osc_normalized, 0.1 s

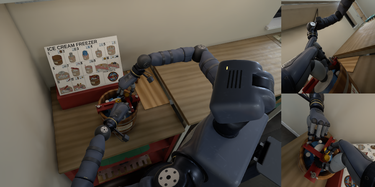R 530 -69 254, 0 0 -100, 36 93 0, 34, tips 15 22 124, 24 71 125, 6 71 125, -10 40 66, -21 39 59. L 460 -10 235, 14 -66 -74, -17 72 -67, 0, tips 21 -44 80, 18 -48 125, 6 -44 74, -10 -40 67, -22 -39 60. Base. Camera 101 396 1063, 36 -51 -78, -76 -64 6

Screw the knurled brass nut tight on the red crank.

[0.001, -0.002, 0.000, 0.001, -0.001, 0.282, 0.29, 0.000, 0.000, 0.000, 0.000, 0.000, 0.000, 0.000, 0.000, 0.000, 0.000, 0.000, 0.000, 0.000, 0.000, 0.000, 0.000, 0.000, 0.000, 0.000, 0.000, 0.000, 1.00, 0.000, 0.000, 0.000, 0.000, 0.000, 0.000, 0.000, 0.000, 0.000, 0.000, 0.000, 0.000, 0.000, 0.000, 0.000, 0.000, 0.000, 0.000]
